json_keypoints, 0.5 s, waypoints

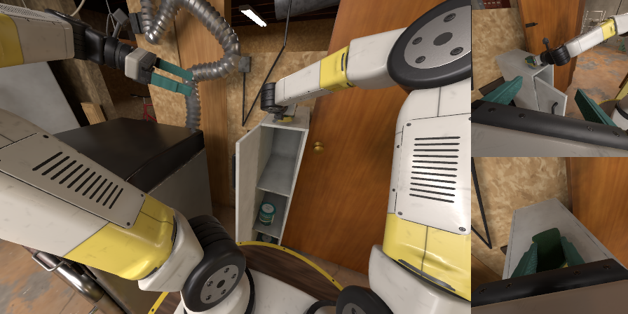R 721 100 1225, 90 -13 -41, -15 -99 0, 46. L 365 363 1380, 58 -72 -38, -82 -53 -23, 110. Camera -54 37 1426, 80 33 -51, 38 -92 0
{"right": {"points": [613.1, 115.6, 1274.8, 726.2, 132.4, 1225.6, 716.4, 66.8, 1225.4]}, "left": {"points": [296.2, 450.0, 1425.9, 312.1, 329.1, 1364.7, 418.4, 397.5, 1395.0]}}

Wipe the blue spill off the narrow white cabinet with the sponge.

{"right": {"points": [556.8, 129.6, 1291.9, 669.8, 146.4, 1243.0, 660.9, 82.4, 1243.2]}, "left": {"points": [295.7, 449.8, 1425.6, 311.6, 328.9, 1364.3, 417.9, 397.4, 1394.8]}}
